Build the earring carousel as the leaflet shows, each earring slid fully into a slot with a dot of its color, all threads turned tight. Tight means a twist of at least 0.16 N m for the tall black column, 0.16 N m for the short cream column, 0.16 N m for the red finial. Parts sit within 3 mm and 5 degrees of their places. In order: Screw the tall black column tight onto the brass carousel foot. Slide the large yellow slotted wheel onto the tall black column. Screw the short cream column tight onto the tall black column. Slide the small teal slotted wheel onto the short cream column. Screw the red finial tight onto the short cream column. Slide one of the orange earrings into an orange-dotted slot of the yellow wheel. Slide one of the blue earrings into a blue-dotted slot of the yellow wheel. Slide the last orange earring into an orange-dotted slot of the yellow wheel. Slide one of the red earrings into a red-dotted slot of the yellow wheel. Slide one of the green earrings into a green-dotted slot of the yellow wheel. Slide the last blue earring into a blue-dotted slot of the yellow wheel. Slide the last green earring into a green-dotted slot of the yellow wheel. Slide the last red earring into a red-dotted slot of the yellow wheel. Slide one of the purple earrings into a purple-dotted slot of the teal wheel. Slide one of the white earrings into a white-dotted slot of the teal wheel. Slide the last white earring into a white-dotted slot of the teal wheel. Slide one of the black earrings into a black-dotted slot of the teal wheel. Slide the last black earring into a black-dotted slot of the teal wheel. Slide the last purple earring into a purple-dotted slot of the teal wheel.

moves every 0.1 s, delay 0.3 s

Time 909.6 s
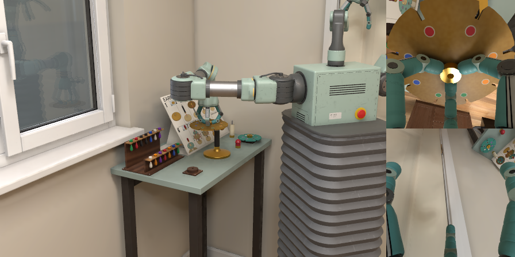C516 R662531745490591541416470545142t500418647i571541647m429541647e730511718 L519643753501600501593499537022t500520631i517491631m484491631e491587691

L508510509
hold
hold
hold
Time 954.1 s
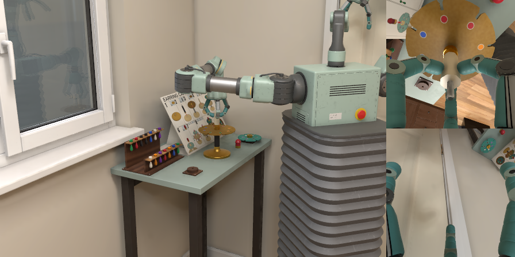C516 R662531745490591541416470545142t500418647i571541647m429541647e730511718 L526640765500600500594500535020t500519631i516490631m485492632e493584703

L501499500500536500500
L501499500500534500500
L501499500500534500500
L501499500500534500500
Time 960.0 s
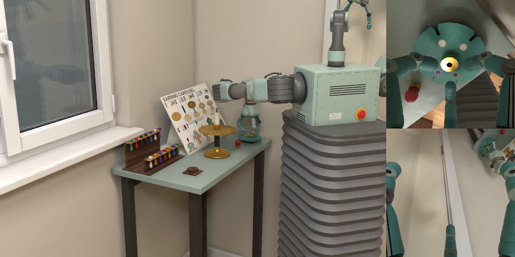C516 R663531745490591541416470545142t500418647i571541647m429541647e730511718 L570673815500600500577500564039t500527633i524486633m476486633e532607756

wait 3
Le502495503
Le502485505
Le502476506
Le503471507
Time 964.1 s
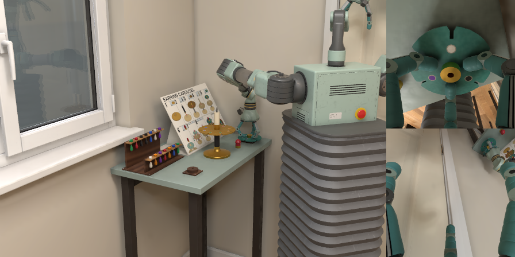C516 R663531745489591541416470545142t500418647i571541647m429541647e731510718 L570679815500600500549500587037t500526633i523487633m477487633e539585762

Lt500497495i493505493m508504493
Lt500493492i488507489m512507489
L500499499t500493494i489506491m511506491
Lt500493496m510506493
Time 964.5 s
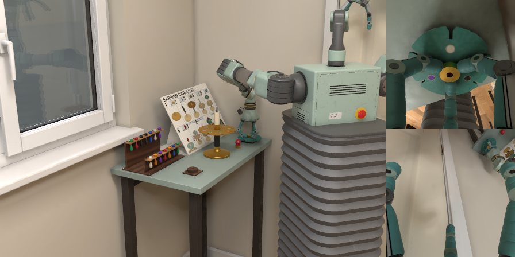C516 R663531745489591541416470545142t500418647i571541647m429541647e731510718 L570679815500600500549500587023t500520632i517490632m483490632e539585762

hold
Li489505493
hold
hold
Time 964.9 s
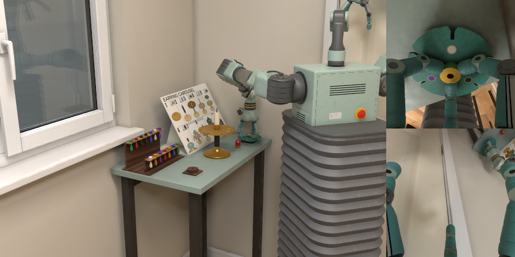C516 R663531745490591541416470545142t500418647i571541647m429541647e730510718 L570680815500600500549500587022t500519631i517491631m483491631e539585762

L500494499
L500488499
L498476496
L495463492
L488452485500499501500
L481445476
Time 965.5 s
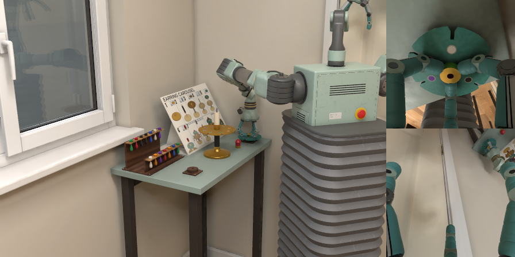C516 R663531745490591541416470545142t500418647i571541647m429541647e731510718 L570677815500600500549500587022t500519631i517491631m483491631e539583761

L474442468
L470442462499499500500
L468443460499499500500
L468444459499498500500
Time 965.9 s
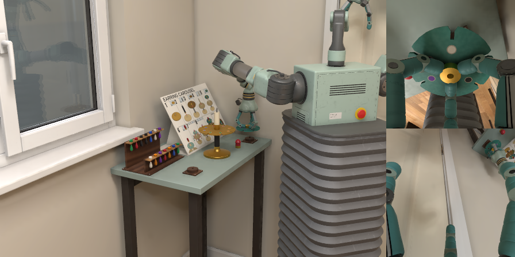C516 R663531745489591541416470545142t500418647i571541647m429541647e731510718 L565662809499600500549500587022t500519631i517491631m483491631e532571755

L468445459e468472455
L467445459499498501500e468478452
L466447458
L464448457
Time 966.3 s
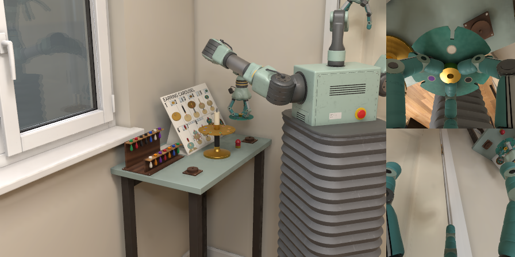C516 R663531745490591541416470545142t500418647i571541647m429541647e731510718 L554644797499600500547501588022t500519631i517491631m483491631e521559741

L462453455e471489446
L459460452499501500500e470496443
L457472452500502499500e468509443
L457485454500503499500e470517445
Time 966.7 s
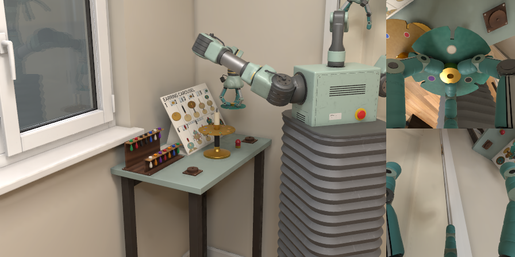C516 R663531745490591541416470545142t500418647i571541647m429541647e730511718 L543628784499600499546501589022t500519631i517491631m483491631e511553724

L463499461
L474509473500502500500
L486511484e489517484
L495508493
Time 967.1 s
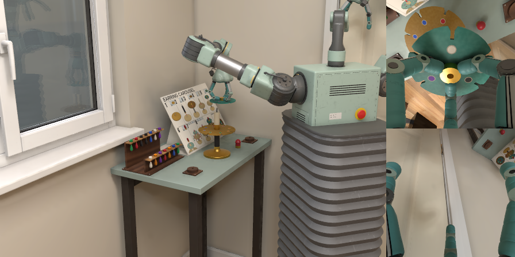C516 R662531745490591541416470545142t500418647i571541647m429541647e730511718 L529621769500600500548500587022t500519631i517491631m483491631e500557706

hold
hold
hold
hold
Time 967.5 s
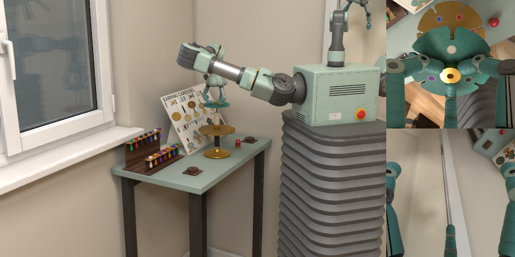C516 R662531745490591541416470545142t500418647i571541647m429541647e730511718 L525625766500600500549500587022t500519631i517491631m483491631e498561701

hold
hold
hold
L502498500
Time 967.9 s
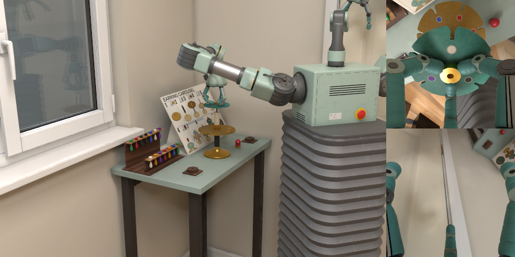C516 R662531745490591541416470545142t500418647i571541647m429541647e730511718 L525625765500600499549501587022t500519631i517491631m483491631e498561701

hold
hold
hold
hold
L501500499
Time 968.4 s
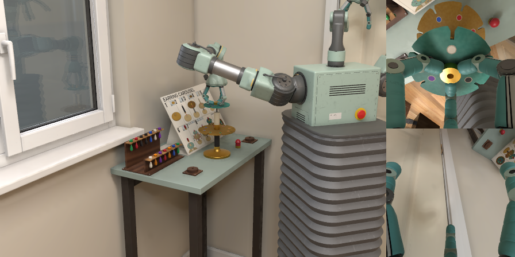C516 R662531745490591541416470545142t500418647i571541647m429541647e730511718 L526625766500600499549501587022t500519631i517491631m483491631e498561702

L502502499
L502504498501501500500t500494497i489506492m510507493
L502505498
L501506499
L501506499500500500500
L501505499
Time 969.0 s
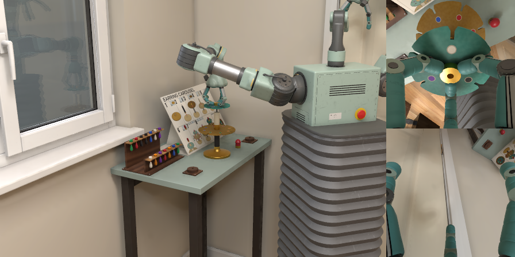C516 R662531745490591541416470545142t500418647i571541647m429541647e730511718 L526626765500600500550500587022t500520631i517491631m483491631e497562701

L501505499
L501505499
L501506499
L501505499
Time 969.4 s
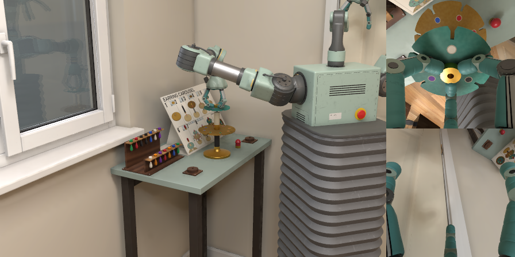C516 R662531745490591541416470545142t500418647i571541647m429541647e730511718 L526628765500600500550500587022t500520631i517491631m483491631e497563702

L501505499
L501505499
L501505499
L501505499
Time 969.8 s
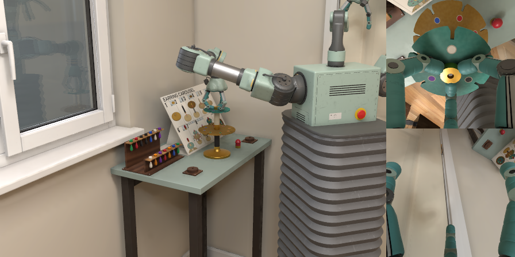C516 R662531745490591541416470545142t500418647i571541647m429541647e730511718 L526631765500600500550500587022t500520631i517491631m483491631e497564702

hold
hold
hold
Lt500496498i493504495m507505495
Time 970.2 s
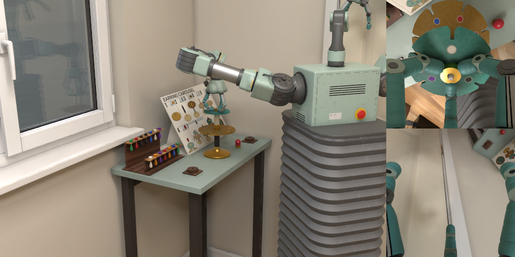C516 R662531745490591541416470545142t500418647i571541647m429541647e730511718 L526633765500600500550500587022t500520631i517491631m483491631e497565702

Lt500499499i498501499m502501499
Lt500501500i501499500m499500500
Lt500502500i502499500m498499500
Lt500504500i503498500m497498500
Lt500506501i505497500m495497500
Lt500506501i506496501m495496501
Lt500506502i506496502
Lt500505502i504496502m496497502
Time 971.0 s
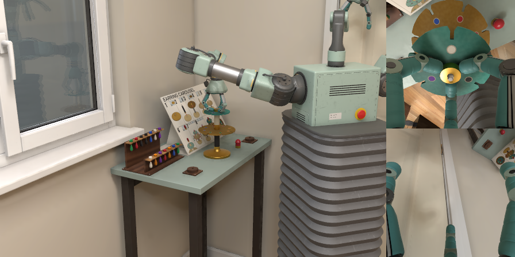C516 R662531745490591541416470545142t500418647i571541647m429541647e730511718 L526633765500600500550500587029t500524631i520490631m480490631e496565702

Li503497502m497497502
L501498500t500506501
L501493499t500498499i495503498m505503498
L501486500t500493497i489506495m510506495
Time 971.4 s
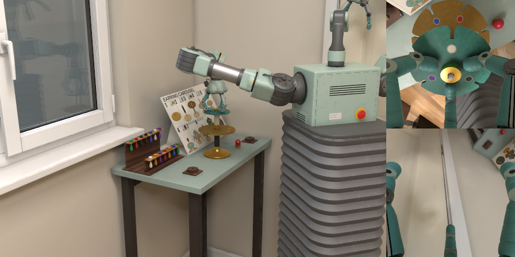C516 R662531745490591541416470545142t500418647i571541647m429541647e730511718 L526632765500600500550500587040t500529632i524486632m476486632e497565702

L502476501t500487494i485509491m515509491
L505471505500501500500t500500501i503499502m497498502
L512474514500503501500
L521484525500505501500t500506504i510494506
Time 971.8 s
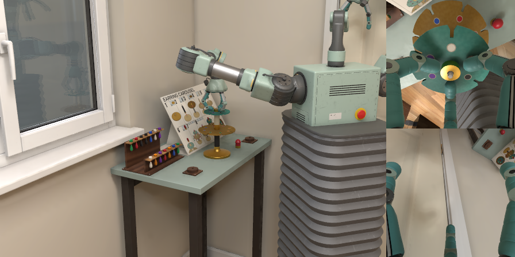C516 R662531745490591541416470545142t500418647i571541647m429541647e730511718 L526630766500600500550500587024t500524630i516490628m484491628e497564702

L531500539499507501500
L537517547499508501500
L540534548499507501500
L540547544e525517559
